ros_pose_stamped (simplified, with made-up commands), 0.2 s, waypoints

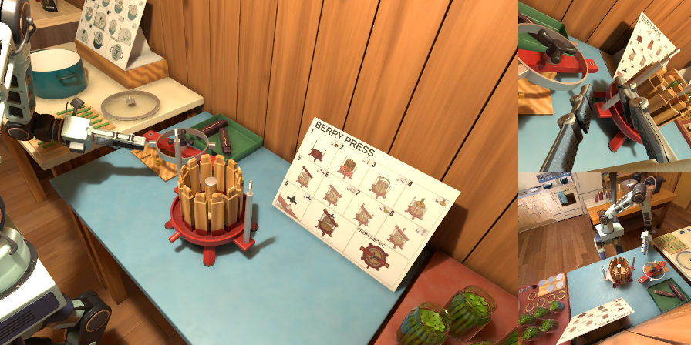R 447 190 179, 76 -59 -26, -17 -57 80, 34. Base. Camera 79 -570 787, 58 48 -66, 68 -73 7
pose: {position: {x: 0.4472, y: 0.1898, z: 0.1793}, orientation: {x: 0.785, y: 0.125, z: 0.414, w: 0.444}}
gripper: {position: 0.0341}
base: {forward: 0.0000, left: 0.0000, turn_left: 0.000}

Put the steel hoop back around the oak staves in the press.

pose: {position: {x: 0.4527, y: 0.2103, z: 0.1572}, orientation: {x: 0.729, y: 0.250, z: 0.437, w: 0.465}}
